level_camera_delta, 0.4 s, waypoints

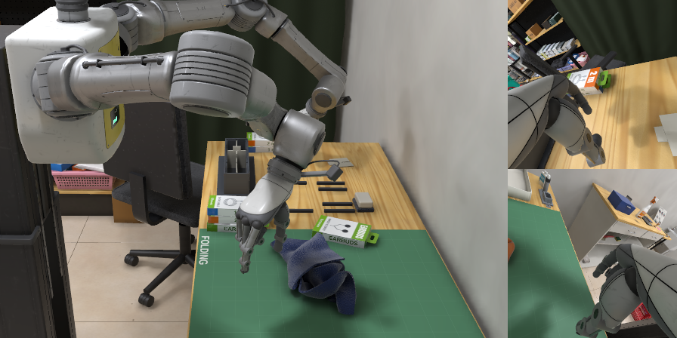R 32 623 940, -1 100 0, -70 -1 -72, 53, tips 11 4 134, 16 99 135, 7 47 80, -11 44 71. L 175 744 1749, 3 100 1, 61 -1 -79, 22, tips 15 -24 122, 17 -78 123, 7 -47 80, -11 -44 71. Base. Camera 1636, 1 43 90, 100 -2 0

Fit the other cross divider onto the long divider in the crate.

R500500500500500500500t500500500i500499500m500500500r500500500 L590546515517547467499t500500500i500500500m500500500r500500500 B500500500
